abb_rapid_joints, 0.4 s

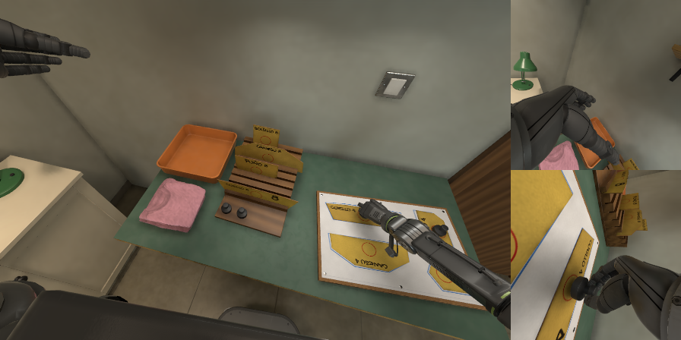R joints 20 55 -54 82 26 -7 -24, 531 -345 879, 59 -33 -73, 49 87 0, 14, tips 14 25 104, 20 50 105, 6 52 105, -9 36 47, -18 35 43. L joints 56 111 -17 143 76 -66 139, 403 325 1436, 77 -45 -46, -45 -89 11, 81, tips 13 10 103, 18 -89 104, 3 -89 105, -11 -90 102, -24 -88 86. Torso joints 895. Base. Camera 127 11 1558, 61 9 -78, 15 -99 0
T_ROB_R: MoveAbsJ [19.7,55.0,-53.9,81.5,26.2,-6.6,-23.9], vmax, fine, tool0;
T_ROB_R: g_MoveTo 13.6;
T_ROB_R: Set_thumb [13.5,25.2,104.3];
T_ROB_R: Set_index [20.2,50.4,105.3];
T_ROB_R: Set_middle [5.8,52.4,105.3];
T_ROB_R: Set_ring [-8.7,35.8,46.9];
T_ROB_R: Set_little [-18.2,34.7,42.6];
T_ROB_L: MoveAbsJ [55.6,111.2,-16.9,143.1,76.0,-66.3,139.3], vmax, fine, tool0;
T_ROB_L: g_MoveTo 80.6;
T_ROB_L: Set_thumb [12.6,10.3,103.3];
T_ROB_L: Set_index [17.8,-89.0,104.3];
T_ROB_L: Set_middle [3.3,-89.5,105.3];
T_ROB_L: Set_ring [-10.6,-90.1,102.1];
T_ROB_L: Set_little [-23.6,-87.9,85.7];
Set_torso [894.7];
Set_base [0.0,0.0,0.0];

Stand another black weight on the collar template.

T_ROB_R: MoveAbsJ [19.9,53.6,-54.6,79.0,25.9,-5.2,-24.3], vmax, fine, tool0;
T_ROB_R: g_MoveTo 11.9;
T_ROB_R: Set_thumb [13.6,24.2,104.3];
T_ROB_R: Set_index [20.3,51.4,105.4];
T_ROB_R: Set_middle [5.7,53.5,105.3];
T_ROB_R: Set_ring [-9.1,36.2,46.4];
T_ROB_R: Set_little [-17.9,34.7,42.6];
